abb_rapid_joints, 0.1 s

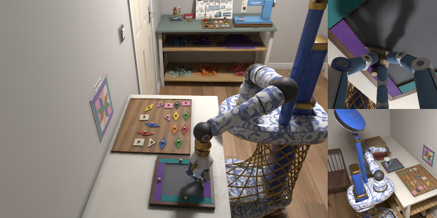R joints -99 68 -66 93 67 66 76, 331 429 837, 1 0 -100, 47 -88 0, 17, tips 0 -16 146, 14 8 146, -15 8 146. Torso joints 531. Base. Camera 377 1150 1717, 10 -80 -59, -99 -9 -5
MoveAbsJ [-98.6,67.9,-66.2,93.3,67.4,66.4,76.4], vmax, fine, tool0;
g_MoveTo 17.0;
Set_thumb [0.0,-16.2,146.0];
Set_index [14.5,8.0,146.2];
Set_middle [-14.6,8.4,146.0];
Set_torso [530.6];
Set_base [0.0,0.0,0.0];

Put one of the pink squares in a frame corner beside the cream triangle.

MoveAbsJ [-98.9,66.5,-67.1,93.6,66.1,67.3,76.6], vmax, fine, tool0;
g_MoveTo 18.6;
Set_thumb [0.0,-16.6,146.0];
Set_index [15.3,8.4,146.2];
Set_middle [-15.2,8.9,146.0];
Set_base [0.0,0.2,0.0];
